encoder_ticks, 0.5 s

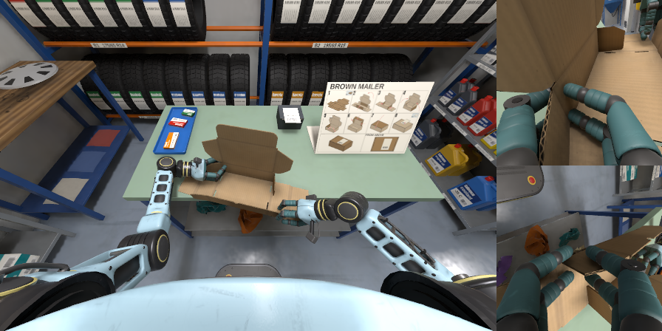R joints -22 47 -14 130 65 -60 -48, 314 -123 915, 15 65 -75, 18 72 67, 15, tips 19 -15 131, 19 16 131, -19 15 131, -19 -15 131. L joints 18 2 11 64 73 -92 -19, 500 95 911, 12 -96 -27, -98 -7 -18, 0, tips 19 -10 121, 19 -22 130, -19 -19 129, -19 -7 123. Torso joints 800. Base. Head 0 55. Camera 122 -1 1489, 57 0 -82, 0 -100 0
1803,2584,1894,3526,2788,1366,1500,15,19,-15,131,19,16,131,-19,15,131,-19,-15,131,2256,2072,2170,2779,2874,1005,1833,0,19,-10,121,19,-22,130,-19,-19,129,-19,-7,123,800,0,0,2048,2047,2673

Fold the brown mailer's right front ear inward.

2086,2453,1748,3350,2791,1246,1466,14,19,-15,131,19,16,132,-19,15,131,-19,-15,131,2260,2071,2172,2761,2878,1006,1824,0,18,-18,115,19,3,118,-19,8,116,-19,-23,112,800,0,0,2048,2047,2673
